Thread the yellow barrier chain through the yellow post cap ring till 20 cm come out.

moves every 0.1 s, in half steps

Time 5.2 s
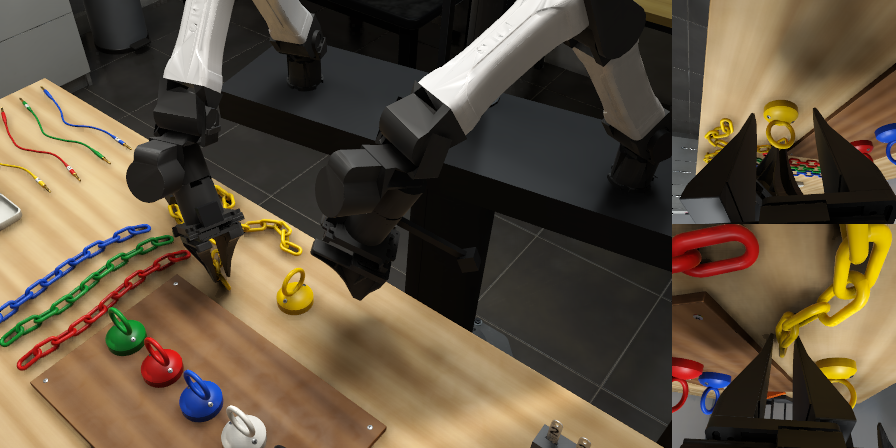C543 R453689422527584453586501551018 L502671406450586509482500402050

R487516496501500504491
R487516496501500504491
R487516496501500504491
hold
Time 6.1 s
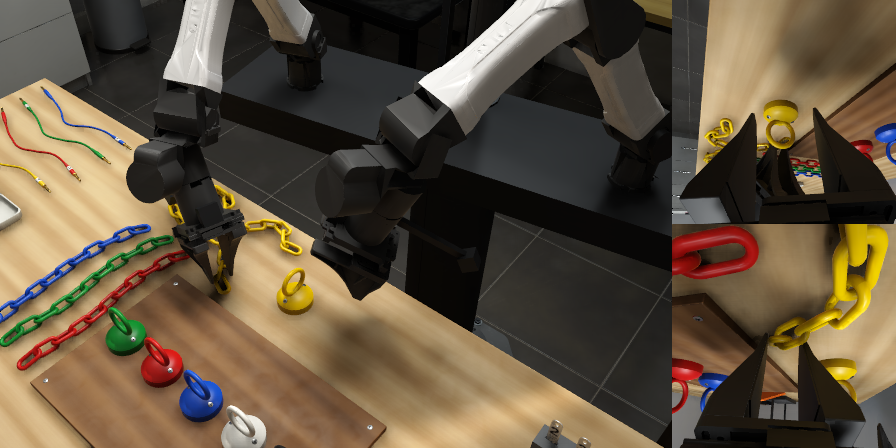C543 R453689422527584453586501551026 L502671406450586509482500402050

hold
R487512496
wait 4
R496512491499498504500
R505512485497496505500
R508514486497494505500
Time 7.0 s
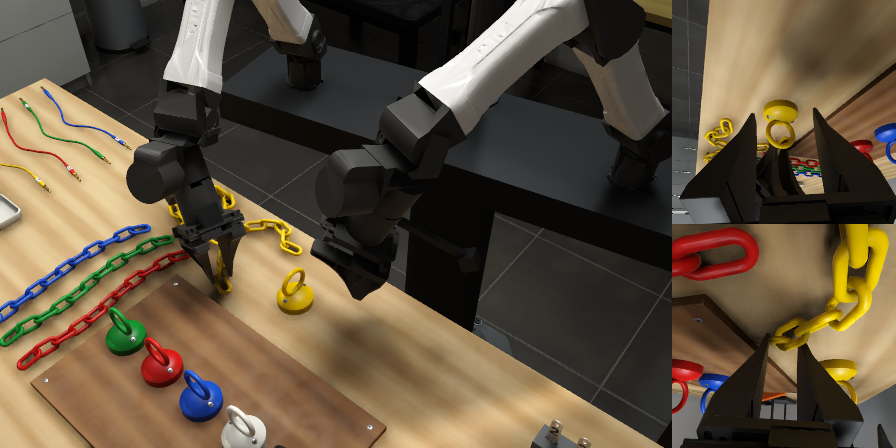C543 R453689422527584453586501551026 L502671406450586509482500402050

R506514489499496504490
R504514491498496502490
R503516493500496502476
hold
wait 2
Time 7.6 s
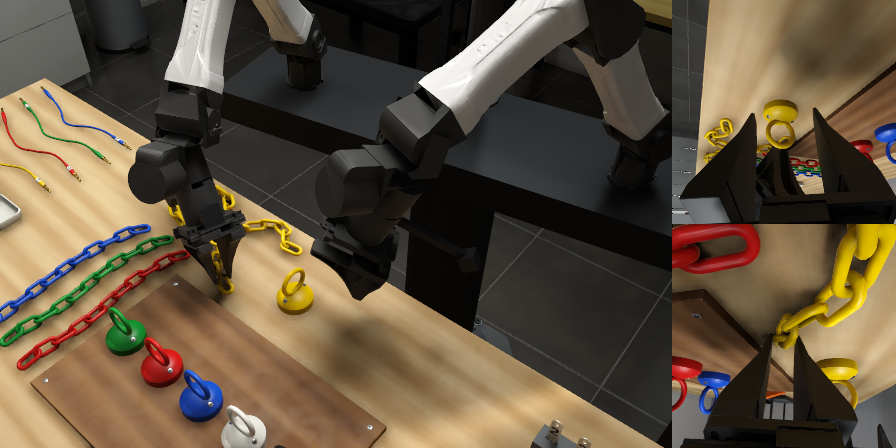C543 R454689421527584452586502552020 L502671406450586509482500402050

R513494493494490489500 L476510502507514515497
R527474493487482476500 L465512511513524526500
R542458496482476461500 L451512511519534537500
R559448501477470451500 L447514510522540543495
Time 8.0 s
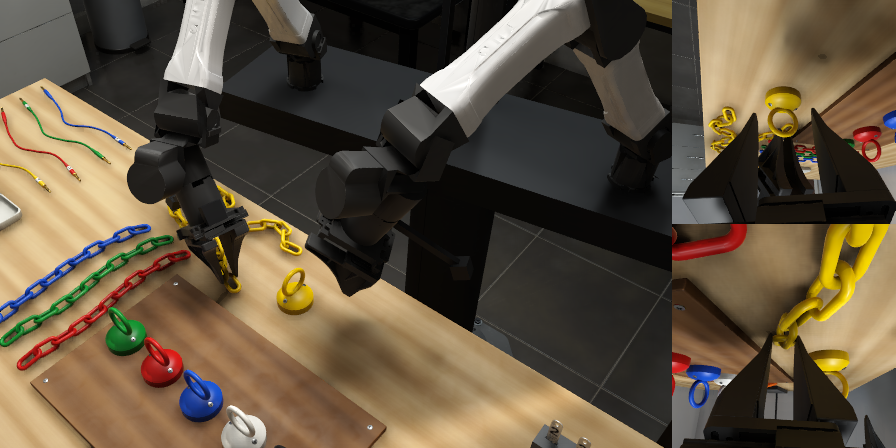C543 R457688421536579451583497556020 L498669407443581516474501403042

R571442499472468448500 L451520509525544544500
R582440493468466449500 L453524511527546546497
R591446487468466457500 L453522511528546550500
R589456487469468467500 L450518507528546552500
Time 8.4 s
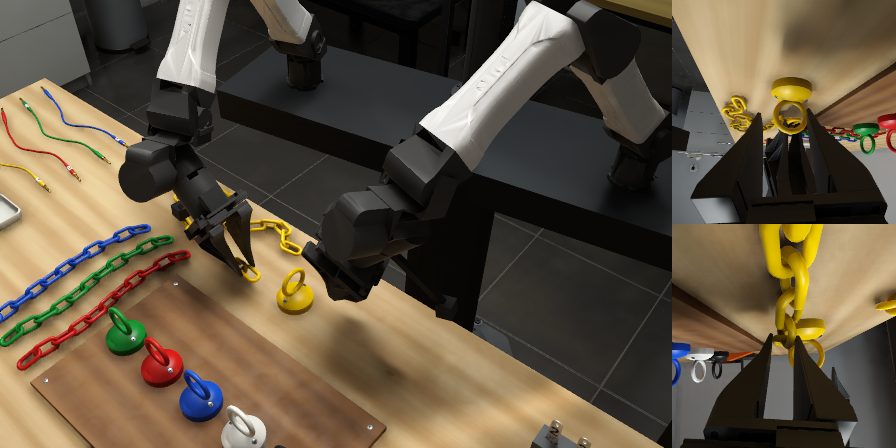C543 R465683420557565450574486566020 L494674408436568535458508409039

R573472486477474484500 L454518503528544550500
R558482483481480497500 L455520498525540544497
R541484480485486505500 L451520499511532537500
L450520507501526526500
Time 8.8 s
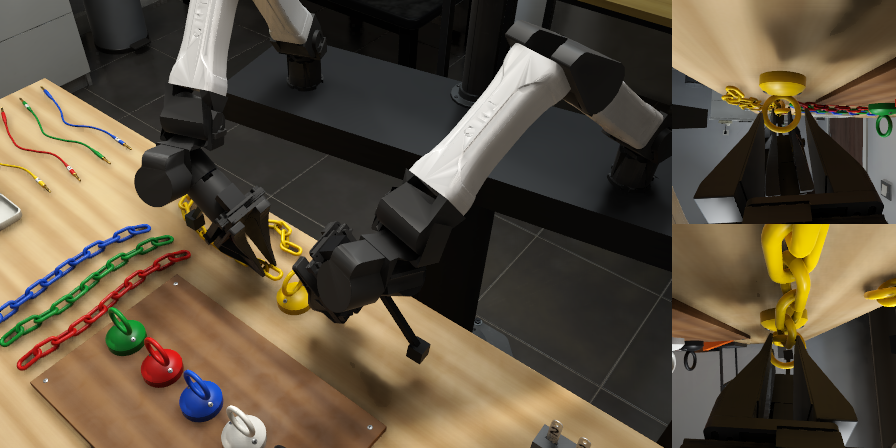C543 R473683419564560452568487573020 L488677407431552551444506418036

L455514523495520517500
L459506530494516513500
L465502531496514511500
hold
